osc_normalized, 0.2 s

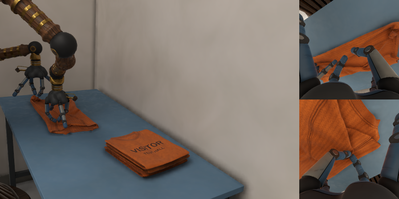R 416 -193 842, 0 0 -100, -98 18 0, 0, tips 0 -4 175, 146 0 157, 0 15 176, -146 0 157. L 407 69 933, 0 0 -100, -18 98 0, 22, tips 0 21 179, 146 0 157, 0 -20 179, -146 0 157. Base. Camera -290 -1683 1489, 66 69 -30, 74 -67 7

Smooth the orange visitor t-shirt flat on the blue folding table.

[-0.006, 0.013, -0.030, 0.000, 0.000, 0.000, 1.00, 0.000, 0.000, 0.000, 0.000, 0.000, 0.000, 0.000, 0.000, 0.000, 0.000, 0.000, 0.000, 0.000, 0.000, 0.000, 0.000, 0.000, 0.000, 0.77, 0.000, 0.000, 0.000, 0.000, 0.000, 0.000, 0.000, 0.000, 0.000, 0.000, 0.000, 0.000, 0.000, 0.000, 0.000]
